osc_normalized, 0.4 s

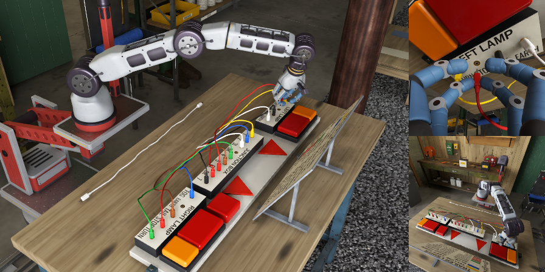R 935 373 959, -22 14 -97, -50 -86 -1, 20, tips 18 -18 131, 18 18 131, -18 11 144, -18 -11 144. Base. Camera 1446 -932 1807, -45 67 -60, 83 56 1

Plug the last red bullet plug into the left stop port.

[-0.010, 0.009, -0.137, -0.004, 0.015, 0.000, 0.69, 0.000, 0.000, 0.000, 0.000, 0.000, 0.000, 0.000, 0.000, 0.000, 0.000, 0.000, 0.000, 0.000, 0.000, 0.000]
